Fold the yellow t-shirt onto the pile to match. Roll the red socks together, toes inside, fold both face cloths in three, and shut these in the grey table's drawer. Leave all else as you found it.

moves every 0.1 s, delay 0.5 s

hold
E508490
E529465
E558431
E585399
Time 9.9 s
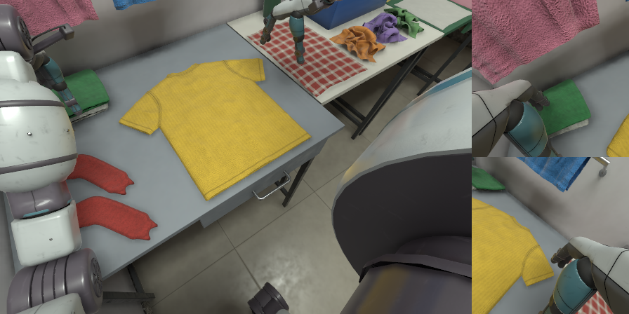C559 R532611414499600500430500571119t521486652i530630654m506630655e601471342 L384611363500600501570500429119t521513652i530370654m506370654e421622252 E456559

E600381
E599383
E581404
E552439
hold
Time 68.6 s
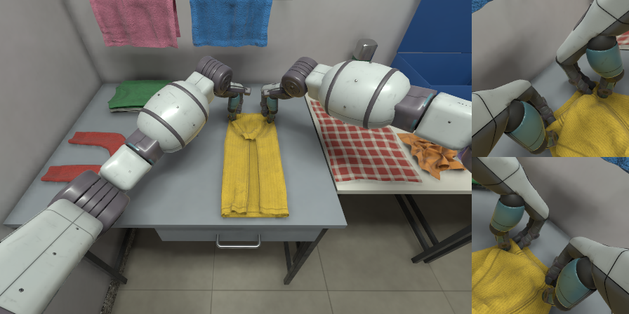C549 R527641425496600501472498596007t521541654i530567656m506569655e613570314 L496641427504600500474501403010t521458653i530427655m506428654e423609310 E500549

Lt500493499i500504499m500502499
Rm500494497 Lt501486497i500507497m500503498
Lt502479494i499511495m501505497
Lt502478493i499513495m501507497
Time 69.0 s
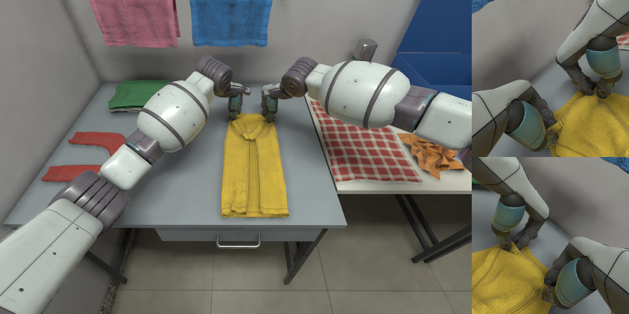C549 R527641425496600501472498596003t521542654i530563655m506566655e613570314 L496640427504600500474501403005t521458654i530432655m506431655e423609310 E500549

hold
hold
hold
R501498499499501500500 L499498500t502479493
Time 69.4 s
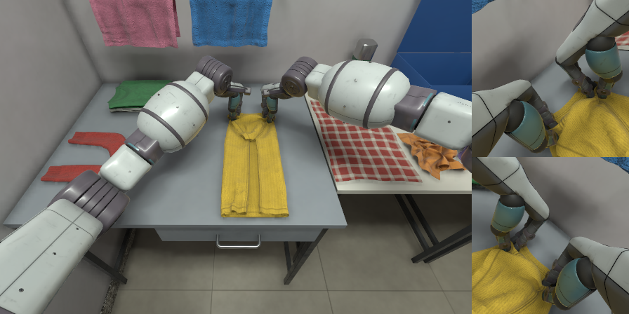C549 R527641425496600501472498596001t521542654i531561654m506565654e612570314 L496640427504600500474501403002t522458654i530436655m506434655e423609310 E500549

R501490499 L499490500500499500500
R501484498 L499484498
R501480495t503523493 L499480495i500514494
R501478492501501500500 L499479492501499500500
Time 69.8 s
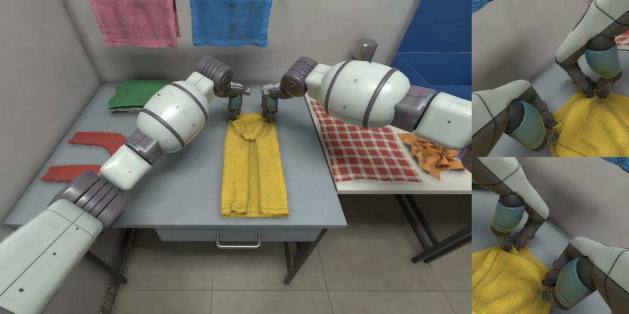C549 R527641425496600501472498596001t521542654i531561654m506565654e612570314 L496640427504600500474501403000t522456654i529436655m506436654e423609310 E500549

R500478491501501501500 L499478492
R500480490 L500480490500499499500t501479493
R500480490e510489496 L500480489
R500480488500501500500e510488496 L500481487
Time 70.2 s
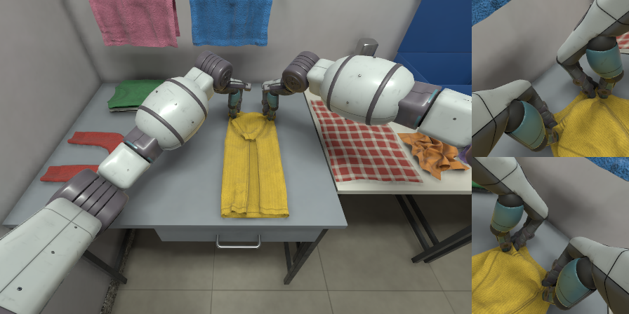C549 R527636424496600500473499596000t521542654i531561654m506564654e613568313 L496636426504600500475501403000t522456654i529436655m506436654e422609310 E500549

R499480485500501501500e511489495 L499479486500500500500
R500481483 L499480484500500499500
R500482482 L500482482500499499500
R500482482 L500483481
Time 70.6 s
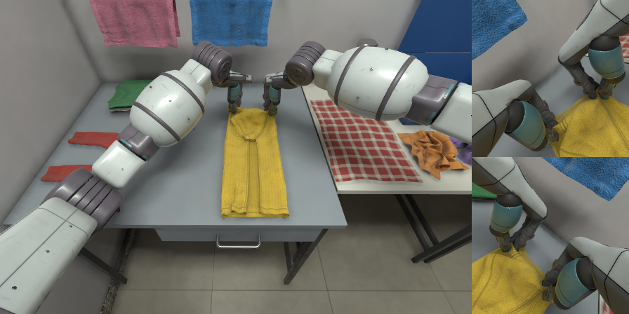C549 R527628420495600501474498597000t521542654i531561654m506564654e617565312 L496628422505600501476502403000t522455654i531436655m506436654e420608310 E500549

R500483481500501501500 L500483480
R499484479 L499484478500500499500e489500496
R500486477 L500485477
R499487477500500500500 L499486476500499499500
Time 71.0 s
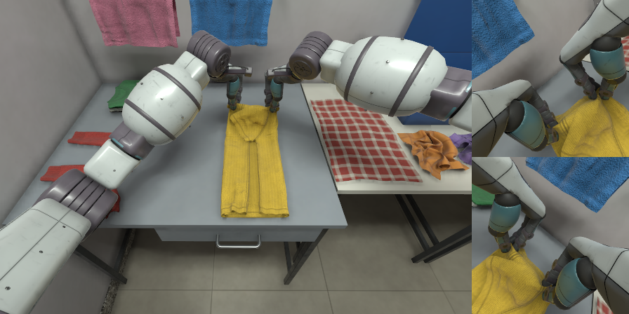C549 R527620414494600501475497597000t521542654i531561654m506564654e622561310 L496619416506600501476503403000t522455654i531436655m506436654e417608309 E500549

R499488476500501501500 L500488476
R499489475e513493490 L499490475
R500490474 L499491475500500500500
R500492474 L499491474
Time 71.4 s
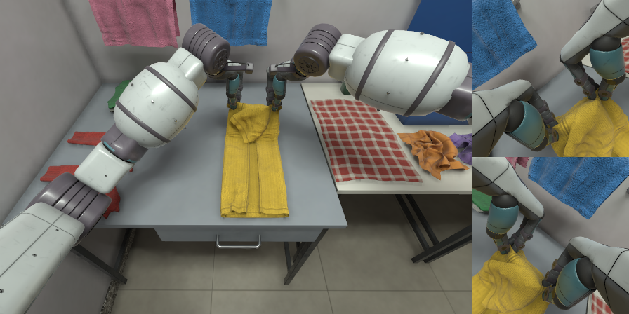C549 R527613406493600502476496597000t521542654i531561654m506564654e626559306 L496613408507600502477504403000t522455654i531436655m506436654e414609307 E500549

R499494476500500501500 L500493475500499499500
R499496484 L500496483
hold
hold
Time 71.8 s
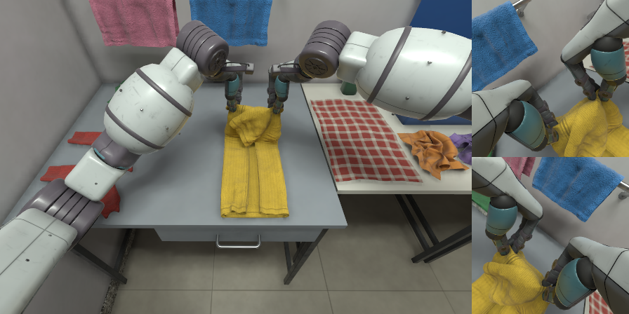C549 R527608396492600503477496597000t521542654i531561654m506564654e631557302 L495608398507600503478504403000t522455654i531436655m506436654e410610305 E500549

hold
hold
hold
hold
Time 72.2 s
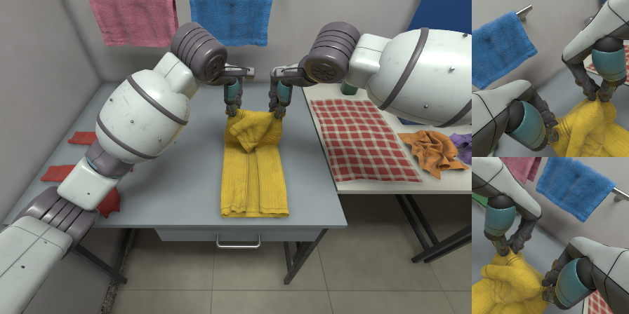C549 R527606388492600503477495597000t521542654i531561654m506564654e636556299 L495606389508600504479505402000t522455654i531436655m506436654e408613302 E500549

R501500499
hold
hold
R500499500
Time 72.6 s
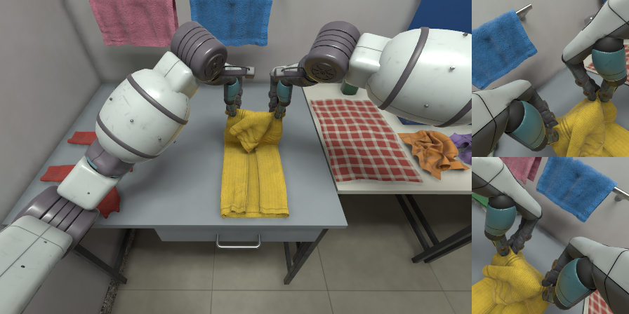C549 R527606388492600503477495597000t521542654i531561654m506564654e636556298 L495606389508600503479505402000t522455654i531436655m506436654e408612302 E500549

hold
hold
hold
hold
R500499490500501500500 L500499489
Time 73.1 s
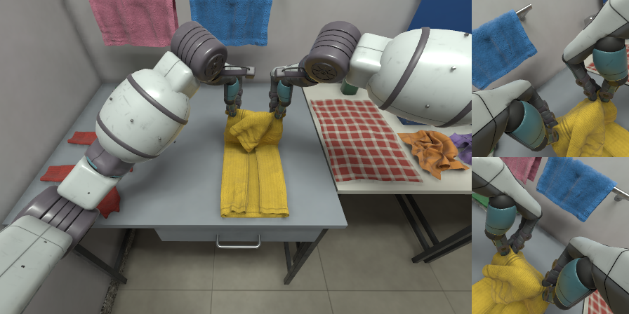C549 R527606388492600503477495597000t521542654i531561654m506564654e636556298 L495606389508600503479505402000t522455654i531436655m506436654e408612302 E500549

R500498479 L500498478
R500498471 L499498471
R499499471e510498489 L499498471500499499500e490506490
R499501473500500501500e510498489 L499501472
R499503474500501501500e510499489 L499503474
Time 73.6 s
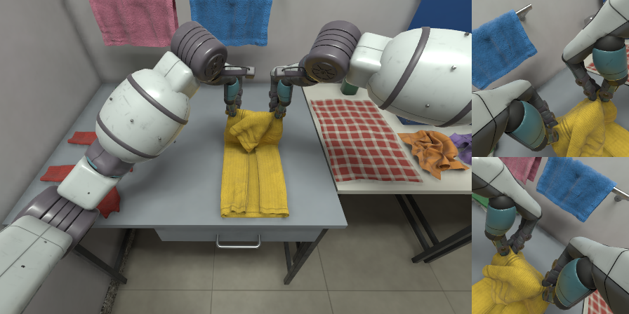C549 R527605388492600503477495597000t521542654i531561654m506564654e636556298 L495606389508600503479505402000t522455654i531436655m506436654e408612302 E500549

R499505474 L500505474500500500500
R500506474 L500505474500500499500
R500506475500500501500 L500507474
R499508475 L499509474500499499500
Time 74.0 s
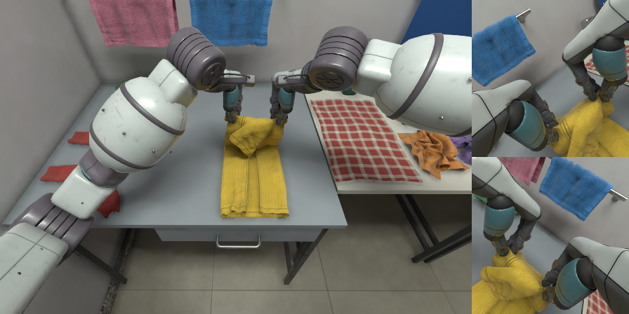C549 R527605378492600503478495597000t520542654i531561654m506564654e639556295 L495605380509600504479505402000t522455654i531436655m506436654e405615299 E500549

R499511476500501501500 L499510475
R500512477 L499511477
R500513478e505504492 L500513478
R500514479e506503492 L500514479500500499500
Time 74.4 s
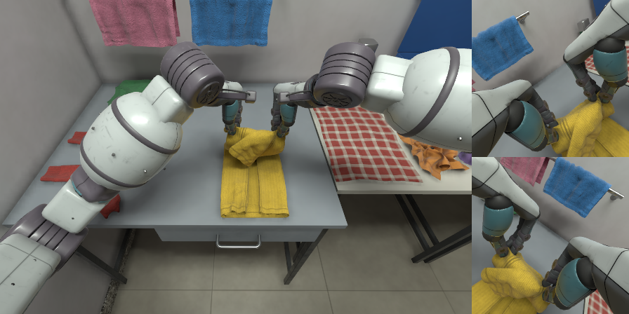C549 R527607368491599504479494598000t520542654i531561654m506564654e643557290 L495607369510599504480506402000t522455654i531436655m506436654e402619294 E500549

R500515480e505505492 L499515480
R499516481500501501500e504508492 L499516481
R499517483e503508493 L500517482500499500500
R500518485 L500518484
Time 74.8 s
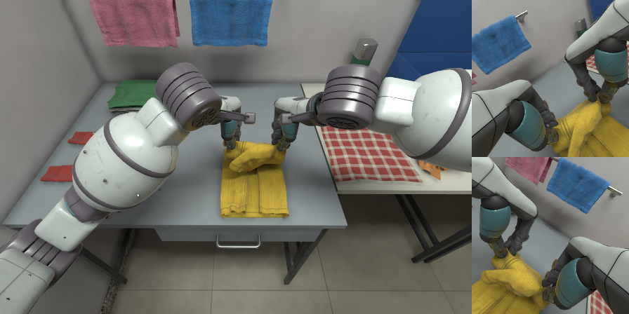C549 R526611358489599505480493598000t520542654i531561654m506564654e646560286 L495611359511599505481507402000t522455654i531436655m506436654e399623288 E500549

R500519486 L500519486
R500519487500501501500 L499519488500500499500
R500520489 L499520489
R500520490 L499520490500499499500
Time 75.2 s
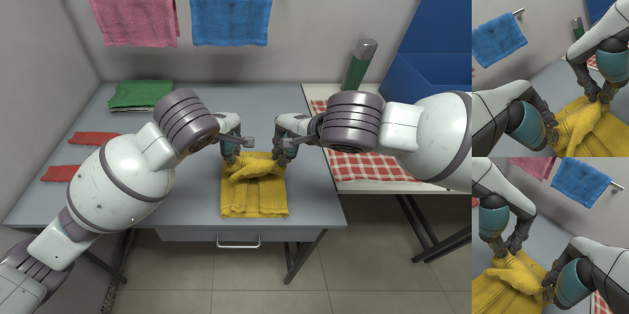C549 R526617349488599505481493598000t520542654i531561654m506564654e648562282 L495617350512599505481508402000t522455654i531436655m506436654e396628279 E500549

R500520492501500500500 L500520492e493505485
R500519494 L500520493
R500519495501501501500 L500519496501500499500
R500518497 L500518497
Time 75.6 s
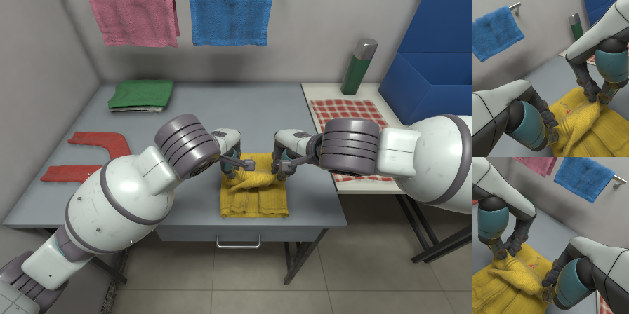C549 R526624344488599505482493598000t520542654i531561654m506564654e649565280 L495624345512599506482508402000t522455654i531436655m506436654e394631274 E500549

R501512498e499503499 L499511499
L500504499
L500501500
hold
